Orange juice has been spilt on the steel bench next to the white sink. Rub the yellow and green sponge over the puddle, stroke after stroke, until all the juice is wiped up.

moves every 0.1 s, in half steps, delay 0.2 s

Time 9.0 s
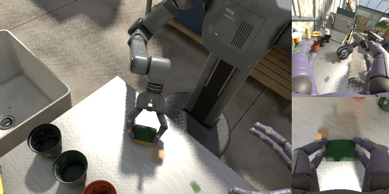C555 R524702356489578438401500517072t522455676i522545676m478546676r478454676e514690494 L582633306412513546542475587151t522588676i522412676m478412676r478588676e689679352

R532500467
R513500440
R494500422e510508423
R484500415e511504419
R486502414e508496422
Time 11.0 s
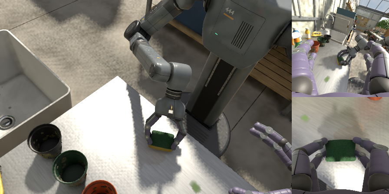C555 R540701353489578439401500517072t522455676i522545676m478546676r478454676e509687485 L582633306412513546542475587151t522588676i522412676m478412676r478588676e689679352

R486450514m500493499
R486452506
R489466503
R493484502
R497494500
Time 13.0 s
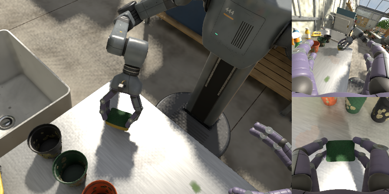C555 R488691365480579442406501533072t522454676i522545676m478545676r478454676e500673504 L582633305412513545541475587151t522588676i522412676m478412676r478588676e689679352

R430518513501506501500m500494499
R453530508500506500500
R475540506
R490536504
R499526501r500507500
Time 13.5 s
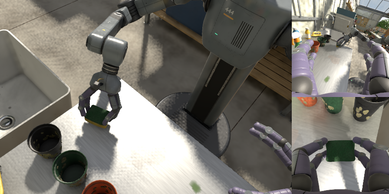C555 R474698368477579443407500537072t522454676i522545676m478546676r478454676e499672508 L582633305412513545541475587151t522588676i522412676m478412676r478588676e689679352

R501514499
hold
R500500500
hold
Rt500496500i500504500m500498499r500502499
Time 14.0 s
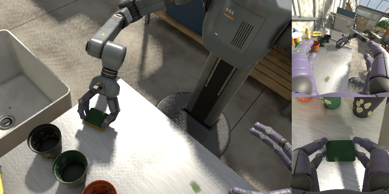C555 R474701368477579443407500537072t522454676i522545676m478546676r478454676e500672509 L582633305412513545541475587151t522588676i522412676m478412676r478588676e689679352

Rt500487500i500513500m500508500r500492500
Rm500510500r500490500
Rm500509500r500491500
Rm500507500r500493500
Rm500504500r500496500
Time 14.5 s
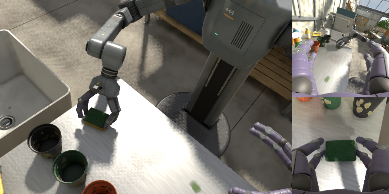C555 R474701368477579443407500537096t522442676i522558676m478557676r478444676e500672509 L582633305412513546541475587151t522588676i522412676m478412676r478588676e689679352

R501498501t500497500i500503500m500504500r500496500
R501488504t500490500i500510500m500509500r500491500
R502476507
R506454511
R507436518e492486506
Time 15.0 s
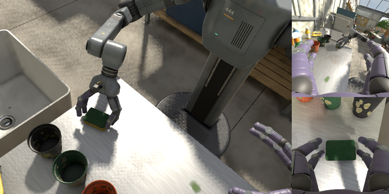C555 R474698368477579443407500537112t522434676i522565676m478566676r478434676e499671509 L582633305412513546541475587151t522588676i522412676m478412676r478588676e689679352

R509424522e490482504
R509420522e486478503
R509422522e484478502
R507432518
R504450513
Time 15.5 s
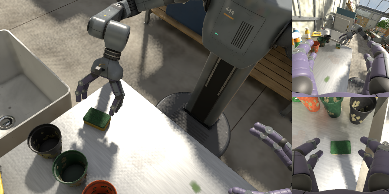C555 R477676375477578442407500537116t522432676i522567676m478568676r478432676e496666511 L582633305412513546542475587151t522588676i522412676m478412676r478588676e689679352

R503468508
R501486504
hold
R500500500
hold
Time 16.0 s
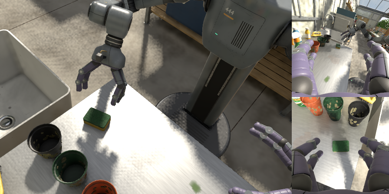C555 R477670376477579443407500537116t522432676i522567676m478568676r478432676e494663510 L582633305412513546541475587151t522588676i522412676m478412676r478588676e689679352

hold
hold
hold
hold
hold
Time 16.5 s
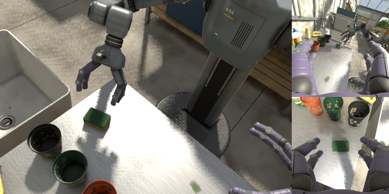C555 R477670376477579443407500537116t522432676i522567676m478568676r478432676e494663510 L582633305412513546541475587151t522588676i522412676m478412676r478588676e689679352

hold
hold
hold
hold
hold
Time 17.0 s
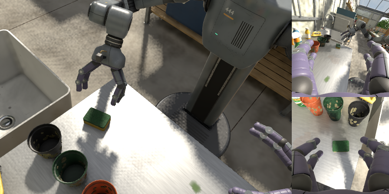C555 R477670376477579443407500537116t522432676i522567676m478568676r478432676e494663510 L582633305412513546541475587151t522588676i522412676m478412676r478588676e689679352

hold
hold
hold
hold
hold
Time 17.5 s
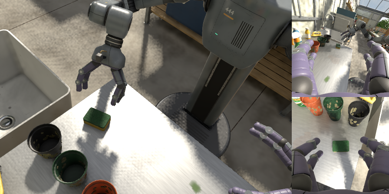C555 R477670376477579443407500537116t522432676i522567676m478568676r478432676e494663510 L582633305412513546541475587151t522588676i522412676m478412676r478588676e689679352

done
